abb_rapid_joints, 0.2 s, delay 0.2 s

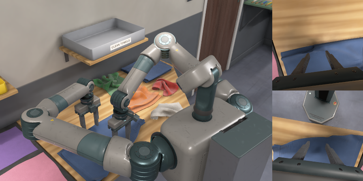R joints 113 -3 -114 112 -76 60 95, 422 103 61, 1 -1 -100, -20 98 -1, 70. L joints 95 36 -98 101 93 -84 -105, 612 177 60, -1 0 -100, 19 -98 0, 70. Torso joints 612. Base. Camera -395 611 1015, 67 -49 -56, -59 -81 0
T_ROB_R: MoveAbsJ [113.4,-2.8,-113.6,112.2,-75.6,60.0,95.0], vmax, fine, tool0;
T_ROB_R: g_MoveTo 69.9;
T_ROB_L: MoveAbsJ [94.9,35.9,-98.0,100.6,93.4,-84.4,-105.0], vmax, fine, tool0;
T_ROB_L: g_MoveTo 69.9;
Set_torso [611.7];
Set_base [0.0,0.0,0.0];

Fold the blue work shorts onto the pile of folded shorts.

T_ROB_R: MoveAbsJ [109.8,-7.1,-116.3,109.7,-79.5,57.4,97.9], vmax, fine, tool0;
T_ROB_L: MoveAbsJ [91.4,33.5,-99.5,98.2,89.9,-81.2,-104.6], vmax, fine, tool0;
Set_base [0.0,-0.3,0.0];
